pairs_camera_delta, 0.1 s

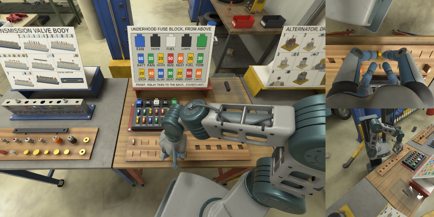R 40 184 616, 0 58 81, -72 -57 41, 29, tips 0 -24 157, 24 0 158, 0 24 157, -24 0 158. Base. Head 29 54. Camera 676, 0 -58 -81

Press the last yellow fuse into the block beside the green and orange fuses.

position x=+0 y=+3 z=+6 grip=+1 thumb thumb_x=+0 thumb_y=+0 thumb_z=+0 index index_x=+0 index_y=+0 index_z=+0 middle middle_x=+0 middle_y=+0 middle_z=+0 ring ring_x=+0 ring_y=+0 ring_z=+0 | base forward=+0 left=+0 turn_left=+0.0
